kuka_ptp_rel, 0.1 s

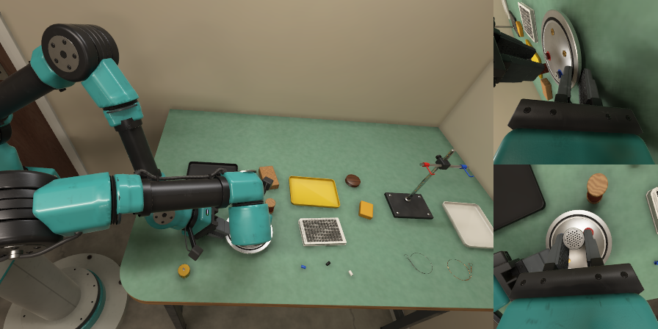R joints -16 67 48 15 57 -72, 817 38 69, 9 56 -82, 99 -17 0, 28. L joints -12 54 109 -141 43 54, 739 24 24, 80 7 -60, -59 -6 -80, 16. Camera 758 -342 708, 5 67 -74, 100 3 9

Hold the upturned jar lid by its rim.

R: GRIP(18.6)
L: PTP_REL {A1 -0.04, A2 0.01, A3 -0.01, A4 0.07, A5 0.00, A6 -0.03}
L: GRIP(11.1)
